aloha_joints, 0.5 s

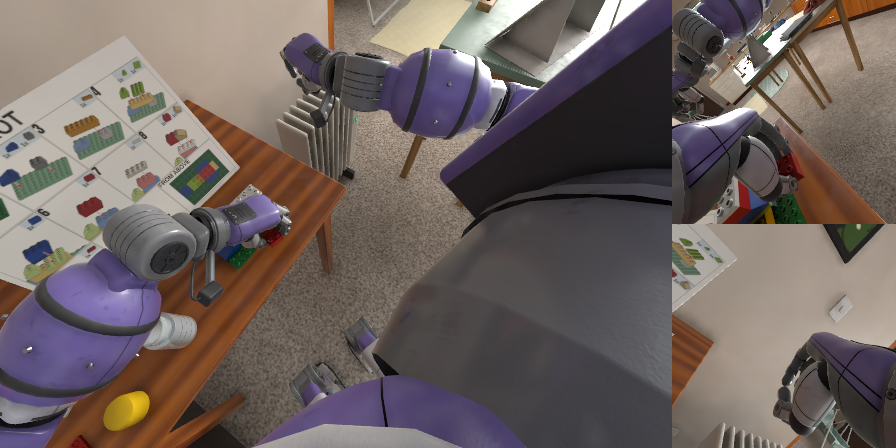R joints 36 59 -29 115 -3 -44 58, 562 -298 162, 56 -12 -82, 83 8 55, 0, tips 18 38 106, 19 56 108, 6 43 74, -10 40 66. L joints 59 30 -67 119 51 -61 -14, 342 -59 74, 8 -7 -99, -7 99 -7, 25, tips 15 -27 124, 25 -66 125, 8 -67 125, -10 -42 56. Torso joints 455. Base. Head -40 66. Camera 122 -38 537, 31 -26 -91, -64 -77 0
[1.038, 0.530, -1.163, 2.076, 0.895, -1.069, -0.245, 0.26, 0.015, -0.027, 0.124, 0.025, -0.066, 0.125, 0.008, -0.067, 0.125, -0.010, -0.042, 0.056, 0.631, 1.025, -0.512, 2.015, -0.058, -0.764, 1.009, 0.00, 0.018, 0.038, 0.106, 0.019, 0.056, 0.108, 0.006, 0.043, 0.074, -0.010, 0.040, 0.066, 0.455, 0.000, 0.000, 0.000, -0.696, 1.152]

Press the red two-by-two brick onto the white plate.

[0.856, 0.542, -1.062, 2.282, 0.494, -1.145, 0.172, 0.11, 0.022, -0.069, 0.104, 0.021, -0.045, 0.117, 0.005, -0.045, 0.115, -0.010, -0.043, 0.055, 0.632, 1.024, -0.513, 2.016, -0.058, -0.765, 1.008, 0.00, 0.018, 0.038, 0.107, 0.019, 0.056, 0.108, 0.006, 0.043, 0.075, -0.010, 0.040, 0.066, 0.455, 0.000, 0.000, 0.000, -0.695, 1.151]
